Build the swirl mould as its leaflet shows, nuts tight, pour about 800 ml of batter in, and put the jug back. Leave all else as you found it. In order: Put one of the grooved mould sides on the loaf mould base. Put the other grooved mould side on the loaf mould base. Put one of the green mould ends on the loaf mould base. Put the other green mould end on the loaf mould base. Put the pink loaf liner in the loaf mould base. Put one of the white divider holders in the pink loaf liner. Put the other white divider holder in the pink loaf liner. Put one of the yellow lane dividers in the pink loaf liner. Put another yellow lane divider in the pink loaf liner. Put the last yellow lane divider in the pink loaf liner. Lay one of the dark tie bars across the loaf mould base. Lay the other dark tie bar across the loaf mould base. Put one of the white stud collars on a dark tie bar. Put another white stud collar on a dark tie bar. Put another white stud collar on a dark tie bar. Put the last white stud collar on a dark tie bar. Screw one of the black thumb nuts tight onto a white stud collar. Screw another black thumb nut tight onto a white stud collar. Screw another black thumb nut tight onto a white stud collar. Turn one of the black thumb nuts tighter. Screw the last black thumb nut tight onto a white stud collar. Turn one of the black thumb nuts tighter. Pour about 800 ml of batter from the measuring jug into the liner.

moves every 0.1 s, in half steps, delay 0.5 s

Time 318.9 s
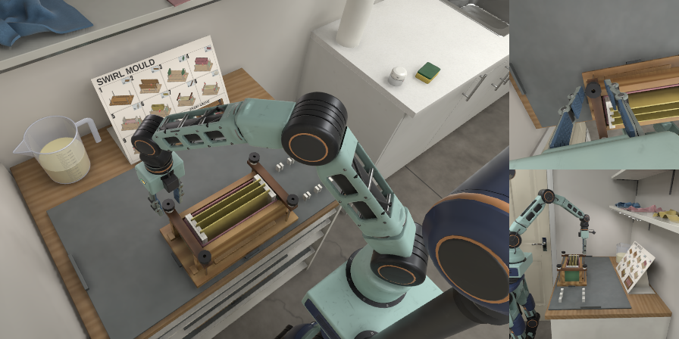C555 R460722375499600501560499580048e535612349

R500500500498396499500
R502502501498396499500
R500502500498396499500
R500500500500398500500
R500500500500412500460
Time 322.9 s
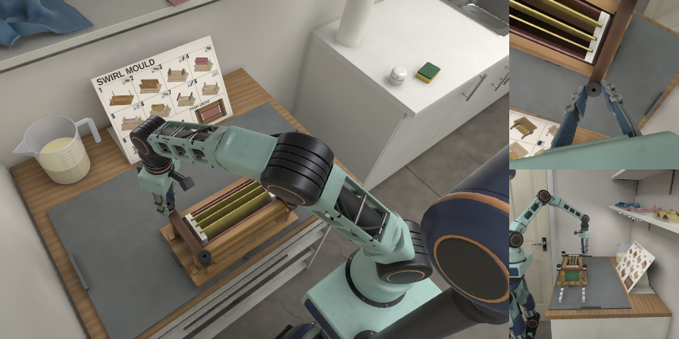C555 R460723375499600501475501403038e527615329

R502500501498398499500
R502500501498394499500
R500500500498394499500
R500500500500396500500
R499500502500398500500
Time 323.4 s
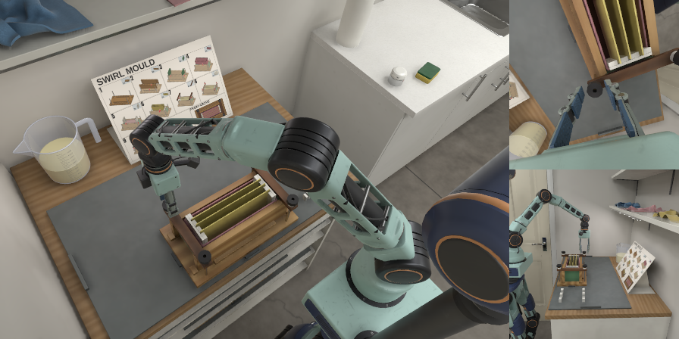C555 R460722375500600502558501419048e529614335

R500500500500396497500
R500500500500396497500
R500502500498394499500
R502500501498394499500
R502500501498394499500
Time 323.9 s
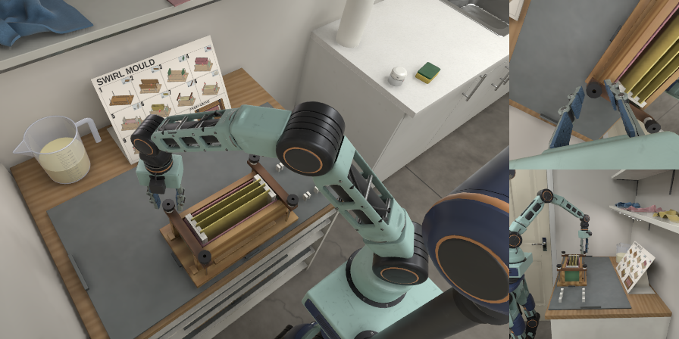C555 R460722375499600501599501513048e533612343

R500500500500396500500
R500500500500396500500
R500500500498394499500
R500500500498396499500
R500502500498396499500
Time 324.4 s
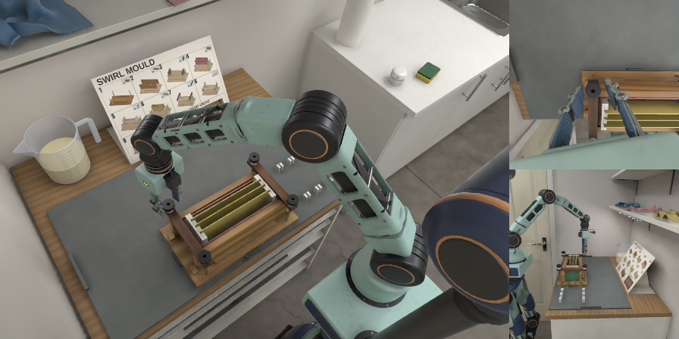C555 R460722375500600501553499585048e534613349

R500502500501394498500
R500500500500396500500
R500500500498396499500
R502500501498410499460
R500500500500484500460
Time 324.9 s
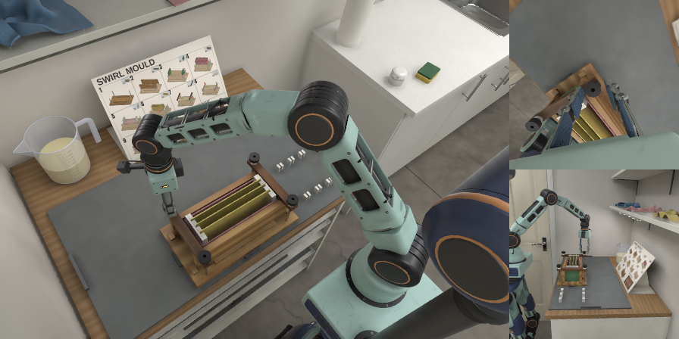C555 R460722375500600501459499591048e537614356

R500500500502564501460
R498500499502602501460
R498500499500608500500
R498500499502608501500
R497500500502610501500
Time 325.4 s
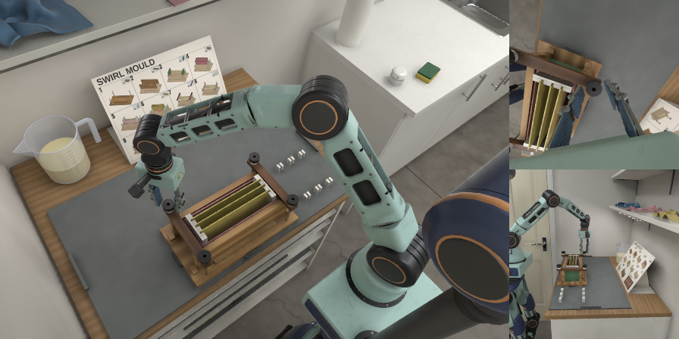C555 R460722375500600501406499533040e539616363

R496498502502610501500
R496498502502608501500
R495498504503608502500
R496498505503610502500
R496498505503608502500
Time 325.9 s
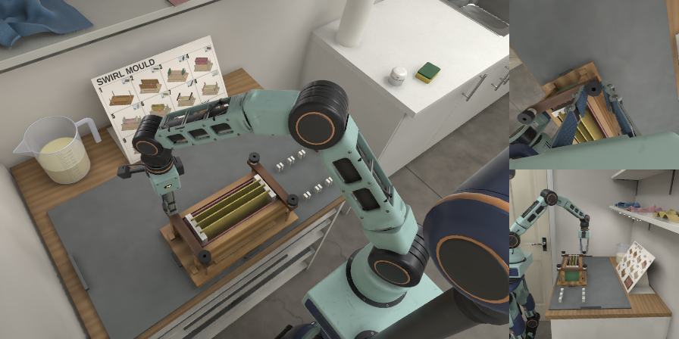C555 R461723375500600501465499594032e537614357

R495498506503610502500
R497498508504608501500
R497498508504608501500
R498498509504606501500
R500498510504608501500
